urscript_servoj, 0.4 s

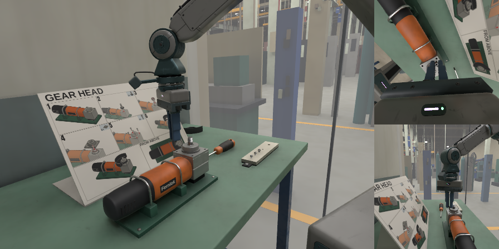R joints -16 31 23 96 -14 56 -42, 502 279 137, -1 -1 -100, 100 -8 -1, 8. Torso joints 518. Base. Camera -12 522 313, 85 -46 -25, -49 -87 -6
servoj([-0.2722, 0.5366, 0.3971, 1.6834, -0.2422, 0.9782, -0.7328])
rq_move(237)
set_torso([0.518])
set_base([0.000, 0.000, 0.0000])

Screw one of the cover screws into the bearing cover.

servoj([-0.2738, 0.5456, 0.3941, 1.6907, -0.2468, 0.9594, -0.7297])
rq_move(255)
